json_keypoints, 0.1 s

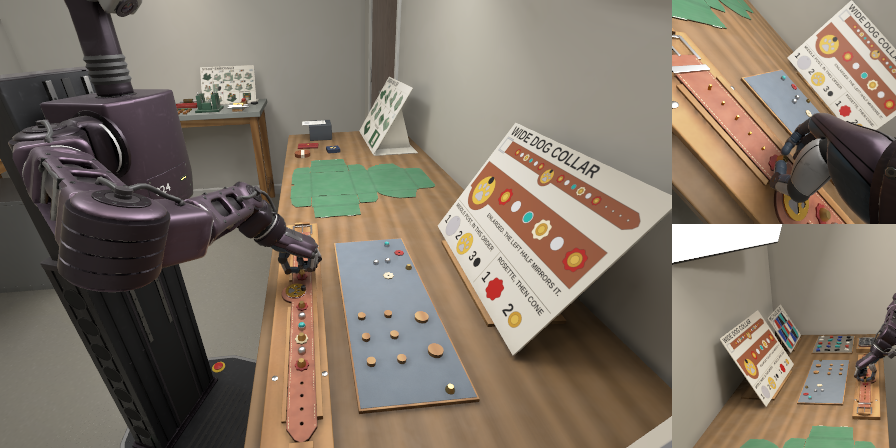R 397 -9 910, 0 0 -100, 86 51 0, 3, tips 14 27 90, 15 49 92, 6 36 58, -8 34 51, -18 34 46. Camera 642 -545 1339, -26 84 -48, 96 28 -4
{"arm": {"points": [396.4, -9.1, 1030.2, 386.7, -14.6, 910.2, 406.3, -2.9, 910.2], "thumb": [14.3, 27.2, 90.4], "index": [15.2, 49.0, 91.6], "middle": [5.6, 36.3, 57.6], "ring": [-8.0, 34.5, 51.2], "little": [-17.5, 33.9, 46.3]}}

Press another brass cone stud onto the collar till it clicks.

{"arm": {"points": [397.5, -7.9, 1026.9, 389.1, -12.7, 906.9, 406.4, -2.4, 906.9], "thumb": [14.4, 29.3, 89.5], "index": [14.9, 47.2, 90.3], "middle": [5.6, 36.3, 57.5], "ring": [-8.1, 34.6, 50.9], "little": [-17.2, 33.9, 46.3]}}
